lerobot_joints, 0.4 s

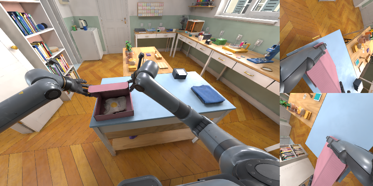R joints 39 29 -32 119 40 -80 154, 603 29 256, 36 90 -23, 43 -38 -82, 17, tips 58 103 74, 31 120 117, 6 153 101, -22 145 97. L joints 27 76 -21 126 76 -54 146, 598 177 257, 41 -88 -23, -40 -40 83, 17, tips 58 -103 74, 31 -120 116, 6 -153 102, -22 -145 95. Torso joints 579. Base. Head -9 43. Camera 132 -12 580, 72 -11 -68, -15 -99 0
{"right_j1.pos": 39.3, "right_j2.pos": 28.7, "right_j3.pos": -31.9, "right_j4.pos": 118.7, "right_j5.pos": 39.5, "right_j6.pos": -80.4, "right_j7.pos": 154.0, "right_grip.pos": 18, "right_thumb_x.pos": 58.2, "right_thumb_y.pos": 103.1, "right_thumb_z.pos": 73.5, "right_index_x.pos": 30.6, "right_index_y.pos": 120.0, "right_index_z.pos": 116.7, "right_middle_x.pos": 5.6, "right_middle_y.pos": 153.2, "right_middle_z.pos": 101.3, "right_ring_x.pos": -21.9, "right_ring_y.pos": 144.7, "right_ring_z.pos": 97.0, "left_j1.pos": 26.8, "left_j2.pos": 76.2, "left_j3.pos": -20.9, "left_j4.pos": 125.8, "left_j5.pos": 76.2, "left_j6.pos": -54.0, "left_j7.pos": 146.5, "left_grip.pos": 18, "left_thumb_x.pos": 57.7, "left_thumb_y.pos": -102.9, "left_thumb_z.pos": 74.1, "left_index_x.pos": 30.6, "left_index_y.pos": -119.7, "left_index_z.pos": 116.5, "left_middle_x.pos": 5.6, "left_middle_y.pos": -153.0, "left_middle_z.pos": 101.6, "left_ring_x.pos": -22.0, "left_ring_y.pos": -145.4, "left_ring_z.pos": 95.1, "t1.pos": 579.4, "forward.pos": 0.0, "left.pos": 0.0, "turn_left.pos": 0.0, "pan.pos": -8.6, "tilt.pos": 43.0}

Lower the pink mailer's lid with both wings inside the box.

{"right_j1.pos": 36.9, "right_j2.pos": 29.0, "right_j3.pos": -32.9, "right_j4.pos": 120.7, "right_j5.pos": 36.9, "right_j6.pos": -78.6, "right_j7.pos": 154.2, "right_grip.pos": 18, "right_thumb_x.pos": 58.9, "right_thumb_y.pos": 103.3, "right_thumb_z.pos": 73.5, "right_index_x.pos": 30.7, "right_index_y.pos": 119.8, "right_index_z.pos": 116.8, "right_middle_x.pos": 5.6, "right_middle_y.pos": 152.5, "right_middle_z.pos": 101.9, "right_ring_x.pos": -21.7, "right_ring_y.pos": 144.5, "right_ring_z.pos": 96.5, "left_j1.pos": 23.0, "left_j2.pos": 77.0, "left_j3.pos": -20.2, "left_j4.pos": 128.3, "left_j5.pos": 72.2, "left_j6.pos": -50.9, "left_j7.pos": 148.1, "left_grip.pos": 17, "left_thumb_x.pos": 58.4, "left_thumb_y.pos": -103.2, "left_thumb_z.pos": 74.5, "left_index_x.pos": 30.6, "left_index_y.pos": -120.2, "left_index_z.pos": 117.4, "left_middle_x.pos": 5.6, "left_middle_y.pos": -152.9, "left_middle_z.pos": 101.7, "left_ring_x.pos": -21.6, "left_ring_y.pos": -144.0, "left_ring_z.pos": 96.8, "t1.pos": 579.4, "forward.pos": -0.1, "left.pos": 0.0, "turn_left.pos": 0.0, "pan.pos": -8.7, "tilt.pos": 43.0}
